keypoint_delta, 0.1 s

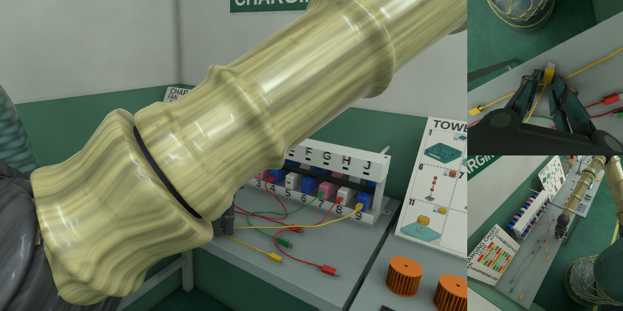R -20 414 658, 1 100 0, -17 0 99, 26. Base. Camera 435, 1 34 94, 100 -2 0

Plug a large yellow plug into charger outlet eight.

R500505500501500500501500500
